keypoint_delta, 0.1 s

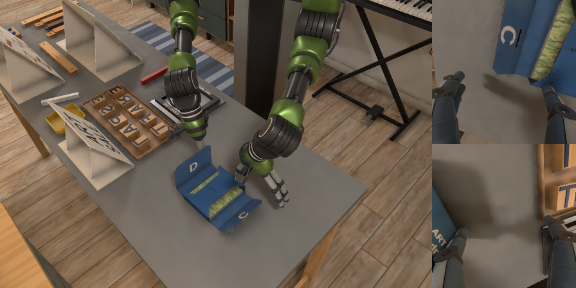R -103 802 722, -14 97 20, -56 -25 79, 126, tips 0 -71 147, 12 74 147, -12 73 147. L 91 790 546, 12 99 -9, -77 15 62, 126, tips 0 75 145, 12 -74 147, -12 -74 147. Base. Camera 845, -3 74 67, 100 3 0

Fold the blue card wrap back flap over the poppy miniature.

R503489496502500499501502499t500493497i500500500m500500500 L498504502505501497504496498t500500500i500499500 B500500500
